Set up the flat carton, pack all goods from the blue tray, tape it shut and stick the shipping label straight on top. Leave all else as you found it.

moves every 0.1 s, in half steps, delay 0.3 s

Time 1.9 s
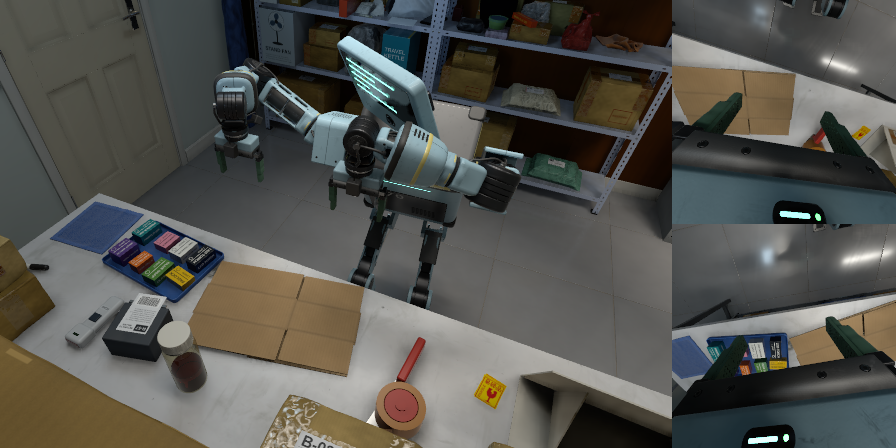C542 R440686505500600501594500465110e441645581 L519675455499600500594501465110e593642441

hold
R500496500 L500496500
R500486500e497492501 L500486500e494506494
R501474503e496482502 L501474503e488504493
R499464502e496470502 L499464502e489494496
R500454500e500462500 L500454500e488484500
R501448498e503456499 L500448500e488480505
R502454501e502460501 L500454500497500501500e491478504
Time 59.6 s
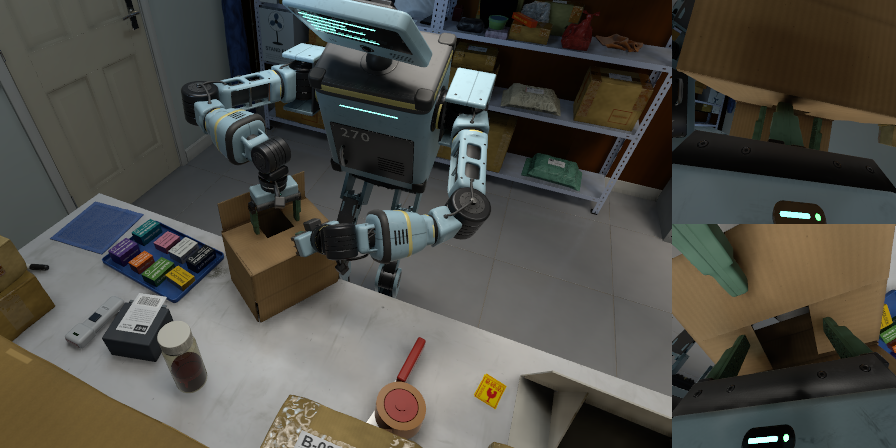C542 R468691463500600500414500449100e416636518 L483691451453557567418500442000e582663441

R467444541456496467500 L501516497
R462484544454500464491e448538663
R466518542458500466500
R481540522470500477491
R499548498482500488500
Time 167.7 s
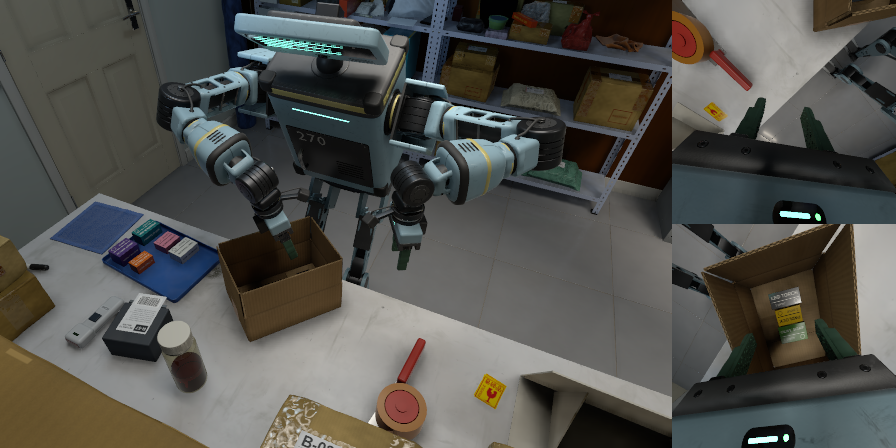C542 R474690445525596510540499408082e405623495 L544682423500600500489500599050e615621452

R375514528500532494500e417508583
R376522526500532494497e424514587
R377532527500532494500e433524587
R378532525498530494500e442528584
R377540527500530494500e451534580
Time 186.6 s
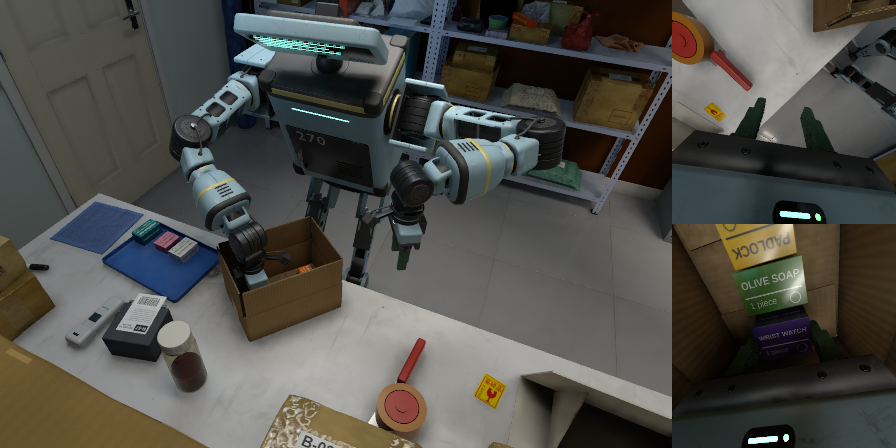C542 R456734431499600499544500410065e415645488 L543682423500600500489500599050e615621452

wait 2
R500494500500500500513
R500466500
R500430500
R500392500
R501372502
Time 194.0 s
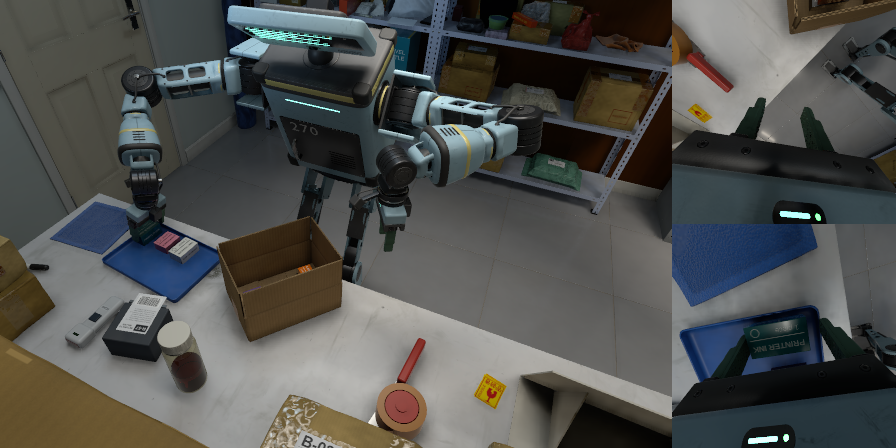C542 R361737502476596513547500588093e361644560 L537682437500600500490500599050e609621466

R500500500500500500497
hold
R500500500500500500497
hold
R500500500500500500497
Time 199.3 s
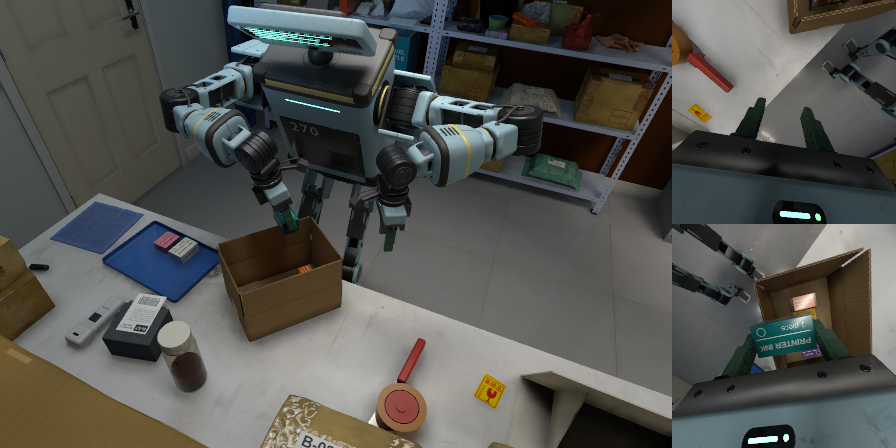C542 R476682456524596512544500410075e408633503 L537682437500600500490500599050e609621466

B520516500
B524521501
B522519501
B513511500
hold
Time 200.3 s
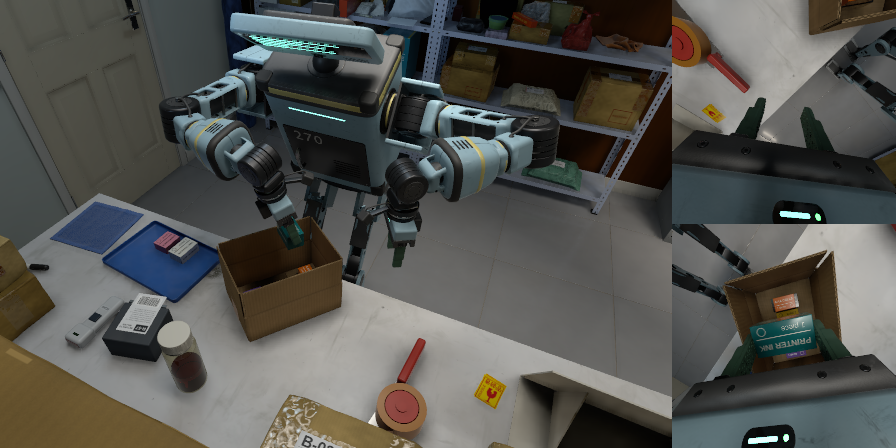C542 R480682444524596512544500410075e411633490 L541682425500600499490501599050e613621453

hold
R500538500
R501580496500498500500
R501608496
R501612498
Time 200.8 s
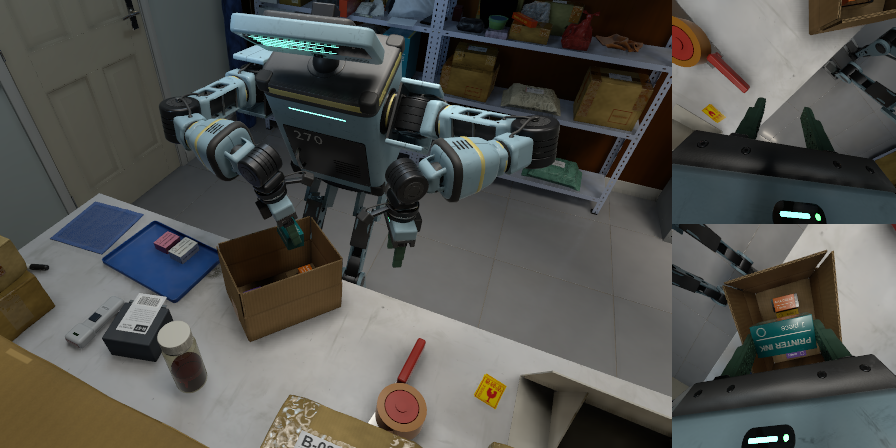C542 R480683444524596512544500410075e411633491 L541682425500600500489500599050e613621453

R500618500
R500616500
R500600500
R500582500
R499558498
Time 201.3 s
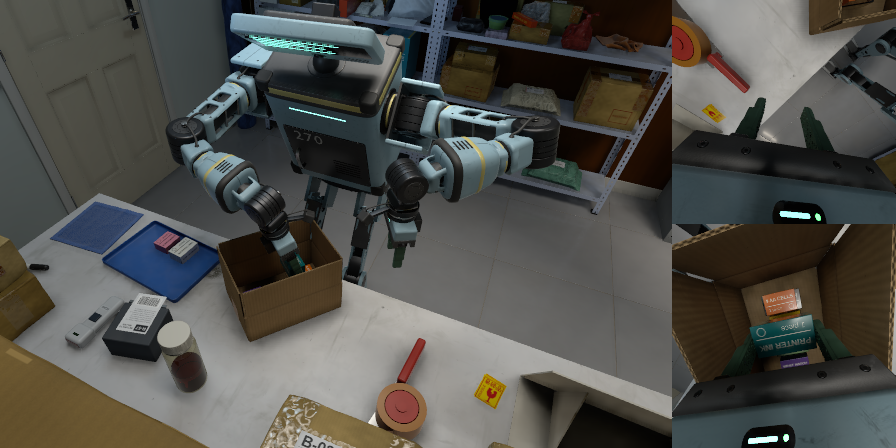C542 R480715443524596512545500411075e413651490 L541682425500600500489500599050e613621453

R500540500
R500520500
hold
hold
hold
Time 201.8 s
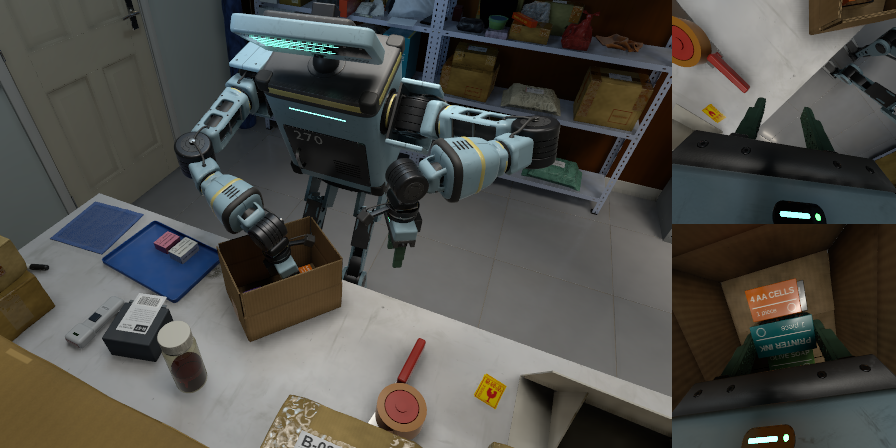C542 R481730443524596512545500411075e415659491 L541682425500600500489500599050e613621453

hold
R500496500498500501513
R500468500
R500432500500500500500e489456497
R500398500
R498378501
R495374504500502500500
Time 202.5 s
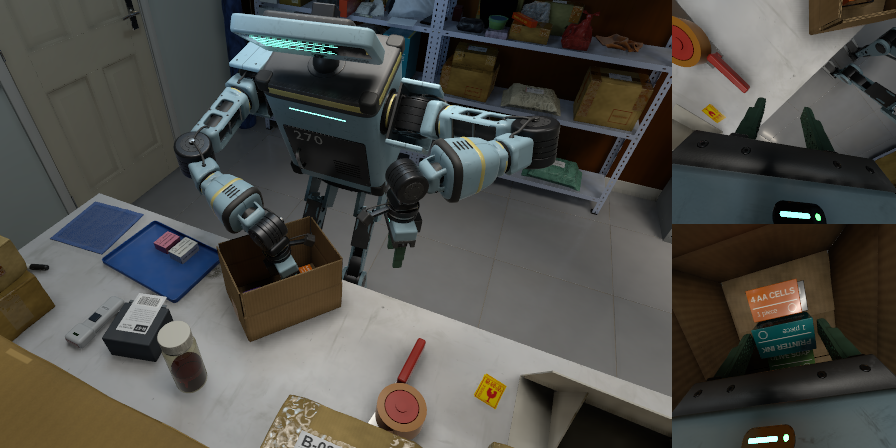C542 R480727443524596512545500411087e414658491 L541682425500600500489500599050e613621453

R486382508501504502500
R464408518501512502500
R441432527501518504500
R413462538502526506500
R394482546502532506500e408476567
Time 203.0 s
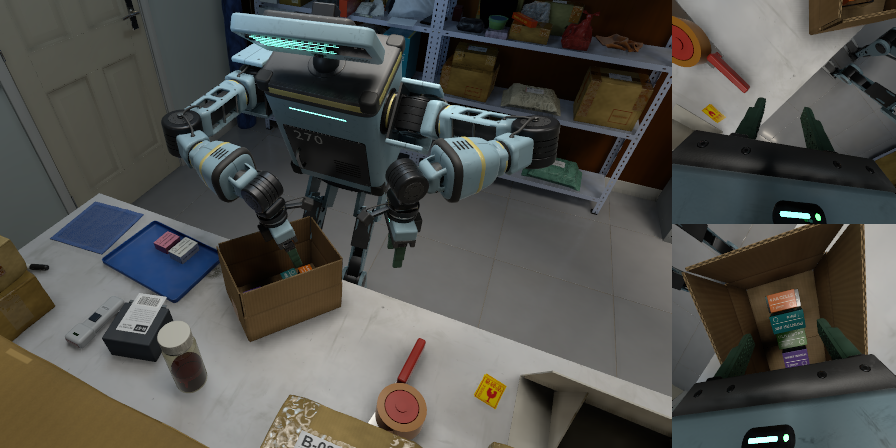C542 R478694444523597511543500410087e407638492 L541682425500600500489500599050e613621453

R383500551502536506500
R381510551502538506500
R381520551502538508500
R384528553502538508500
R387540550500536508500e437510594
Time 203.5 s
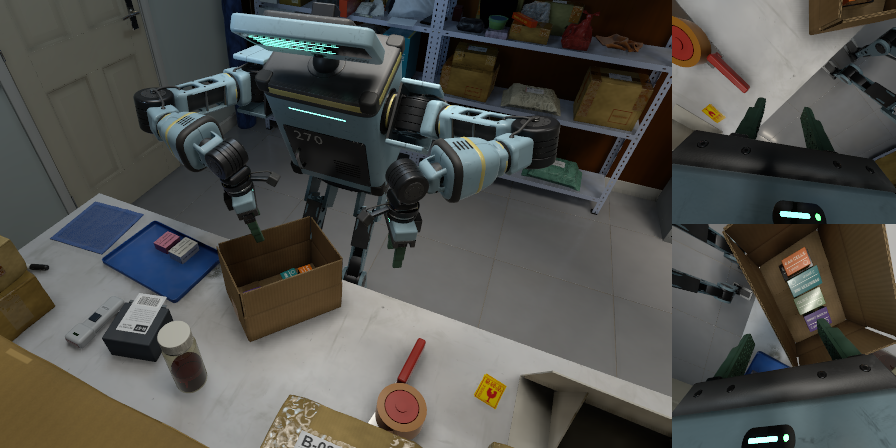C542 R455687454521598506519502402087e389633506 L541682425500600500489500599050e613621453

R389550549500536508500e448514591
R391558549500538508500e458520588
R392562546500538508500e464524589
R393568548502538508500e471526585
R396566545502536506500e478522579
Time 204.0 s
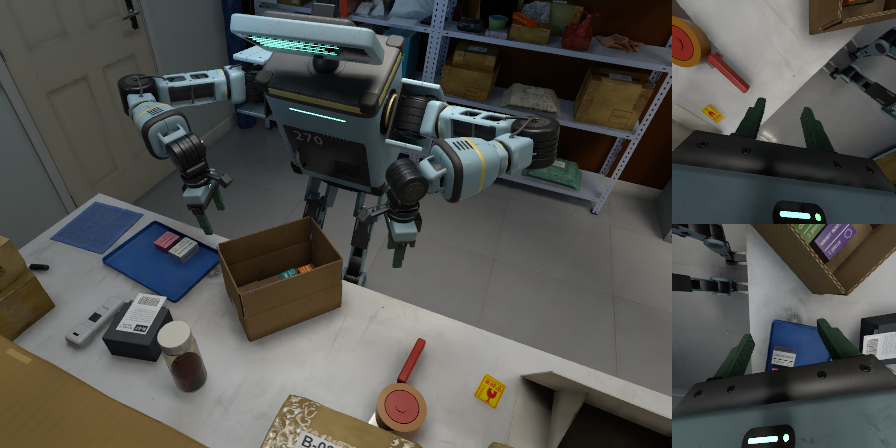C542 R425696468515599500485502401087e371636530 L541682425500600500489500599050e613621453

R420550534500528506500
R446532523499518504500
R476516511501508502500
R492506502
R499500498501500502500
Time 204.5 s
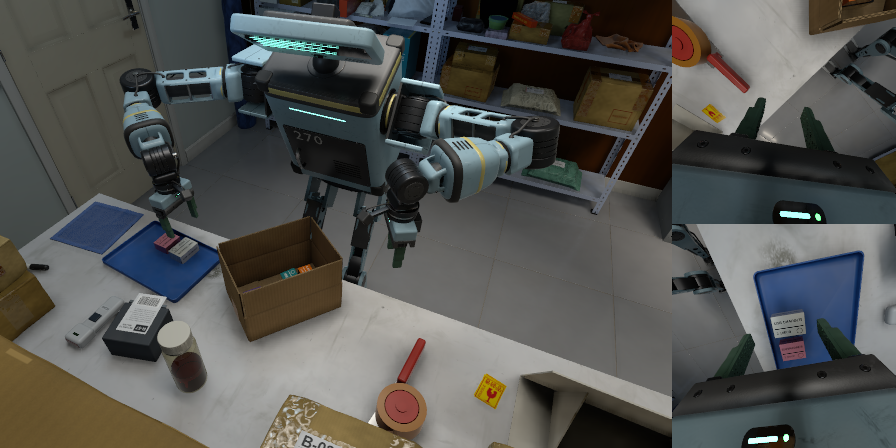C542 R397713480508600496452500412087e363643553 L541682425500600500489500599050e613621453

hold
hold
R499540502
R495580504500500500503
R495590504
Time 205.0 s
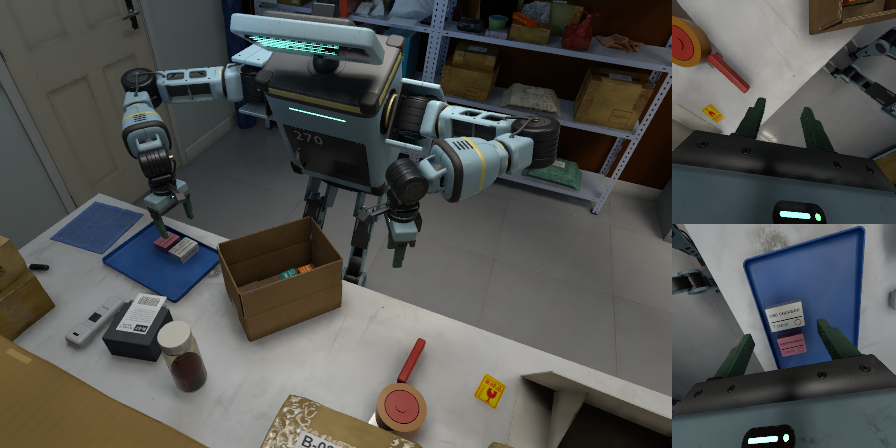C542 R395715481507600496450500413087e363643553 L541682425500600500489500599050e613621453

R496574501
R498562501
R500552500e505514486
R500532500
hold
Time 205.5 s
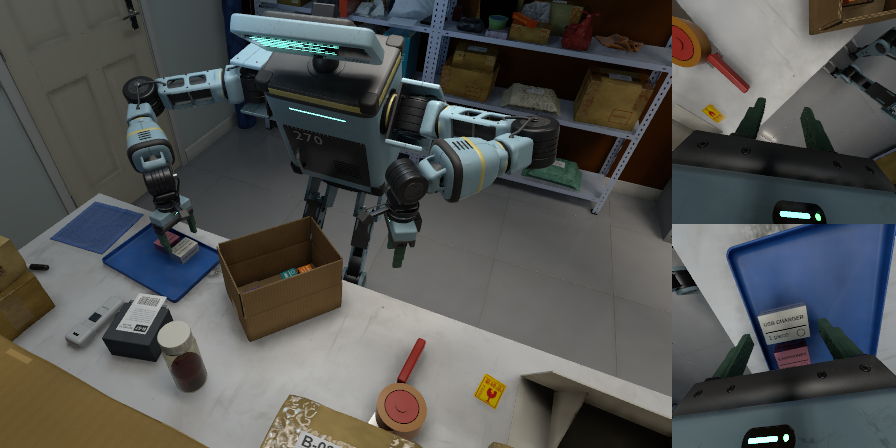C542 R394731482507600496450501413090e364650551 L541682425500600500489500599050e613621453

hold
R500500500500498500497
hold
R500500500500500500497
hold
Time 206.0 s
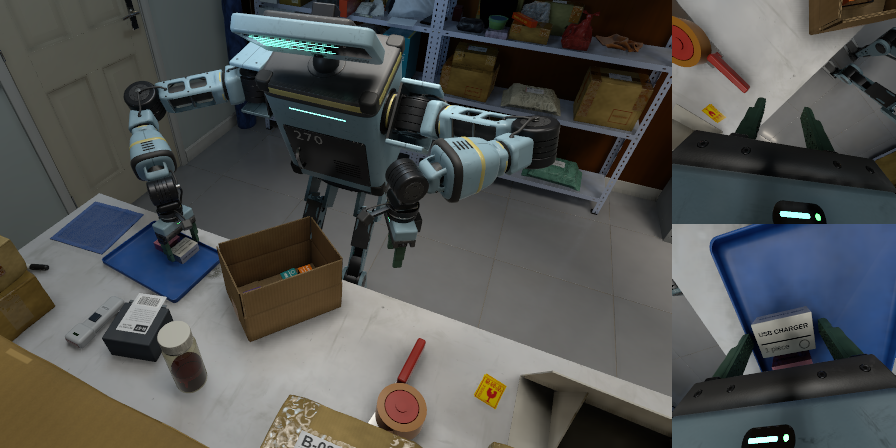C542 R394738482507600496450500413090e365652549 L541682425500600500489500599050e613621453

R500500500498500501497
hold
R500500500500500500497
hold
R500500500500500500497
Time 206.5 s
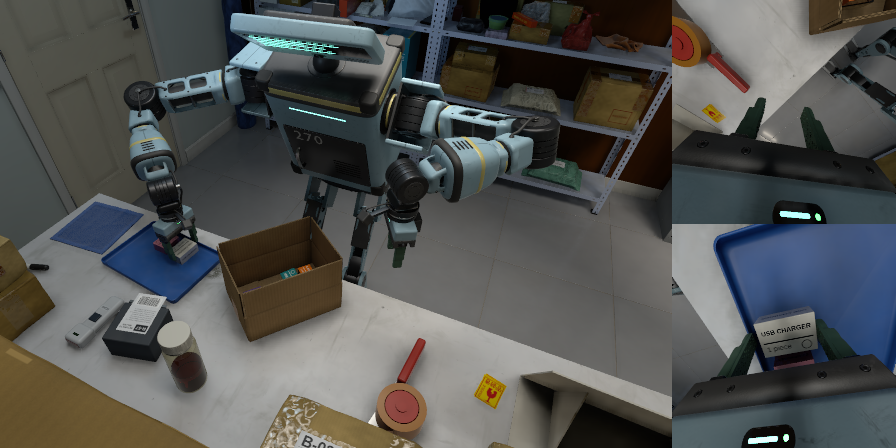C542 R394738482507600496451500413081e365652550 L541682425500600500489500599050e613621453

hold
R500500500500500500497
hold
R500500500500500500497
hold
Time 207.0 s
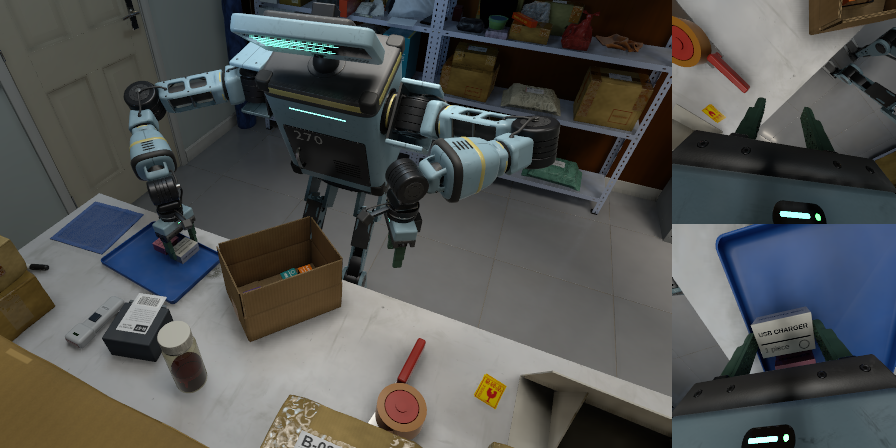C542 R394738482507600496450500413075e365652550 L541682425500600500489500599050e613621453

hold
R500500500500500500497
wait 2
R500476500
R501448498
R512422492500494500500
R527412484500488500500
R544408473498482501500
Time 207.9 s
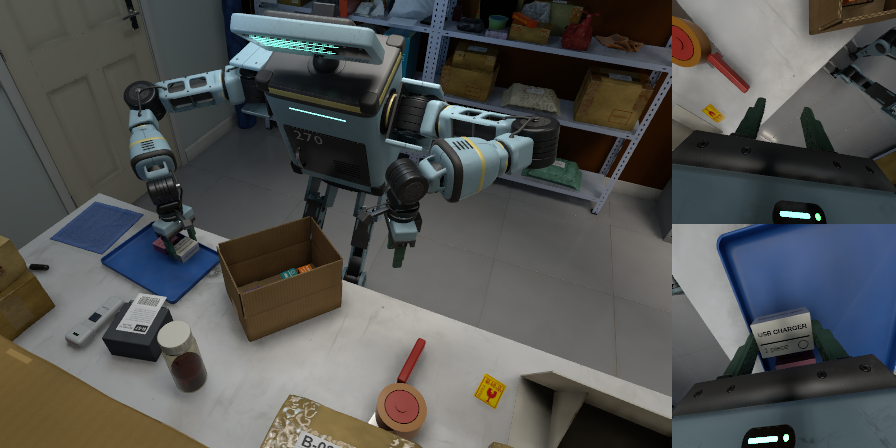C542 R394737482507600496450500413070e365651550 L541682425500600500489500599050e613621453

R561410465498474501500e509464456
R571412458500468500500e516460438
R578414454500466500500
R580418451498466501500
R582422451498466501500
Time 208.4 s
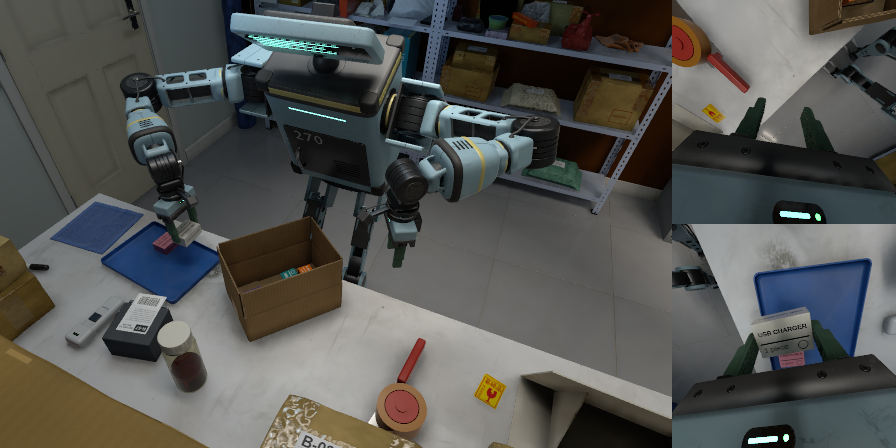C542 R405712475507600496465499406070e366641543 L541682425500600500489500599050e613621453

R584428450498466501500
R588438449501466502500e550464418
R591450446501466502500e560468415
R594462443500466500500e566478417
R599474439500466500500e577486417
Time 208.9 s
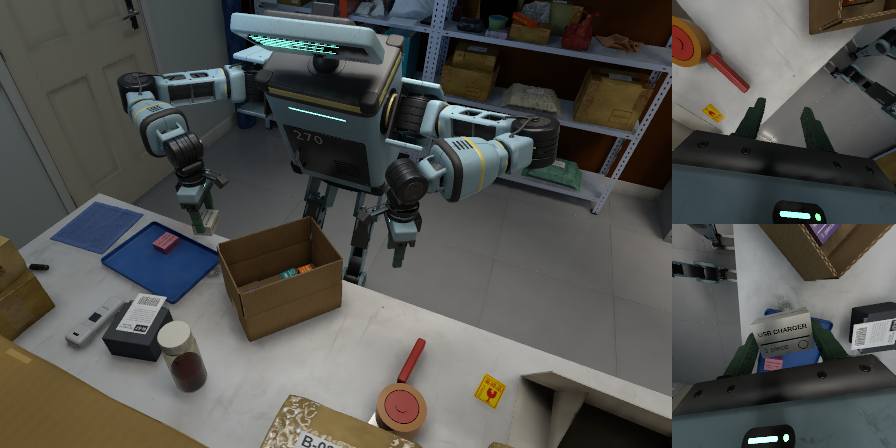C542 R424692463508600497493498400070e373634526 L541682425500600500489500599050e613621453

R603486438502466499500e589492415
R605494438502466499500
R601496439500466500500
R580500453500474500500
R552500469500484500500
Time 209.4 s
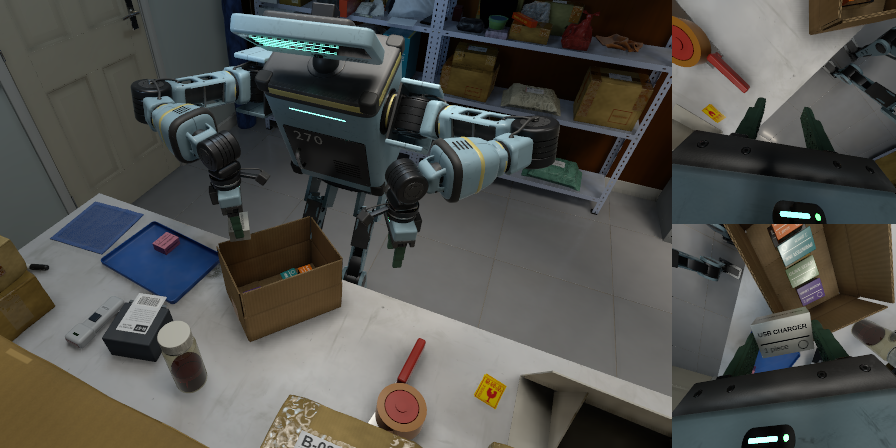C542 R450683448508600501525499403070e393628503 L541682425500600500489500599050e613621453

R523502485500492500500
hold
hold
hold
hold
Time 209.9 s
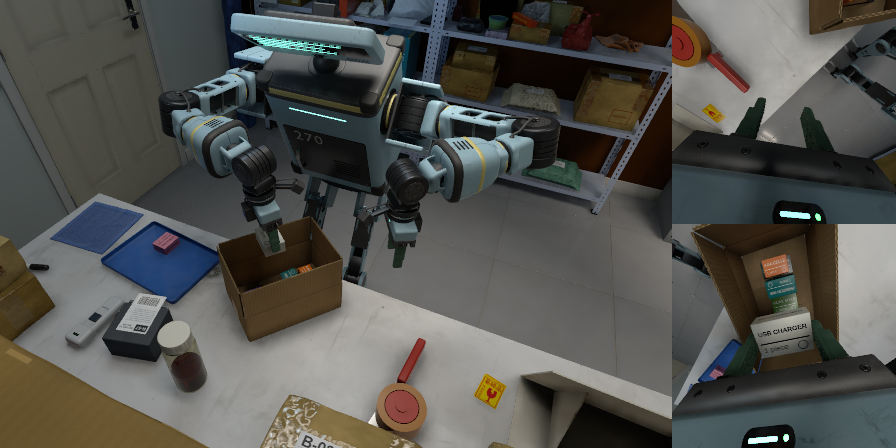C542 R468683437507600504545500411070e411629491 L541682425500600500489500599050e613621453

hold
R499536502
R499576502
R499606502
R499612498
R500618500
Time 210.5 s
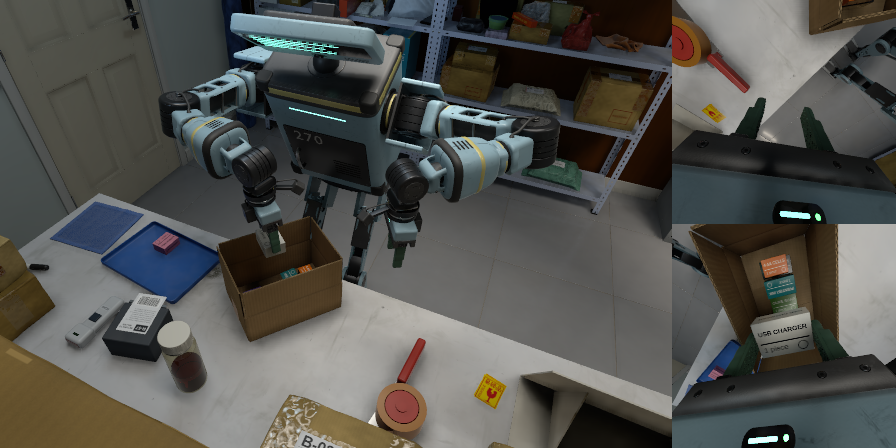C542 R468686437507600503545500411070e411631491 L541682425500600500489500599050e613621453

R500616500
R500598500
R498578499e510536499
R500556500
R500540500
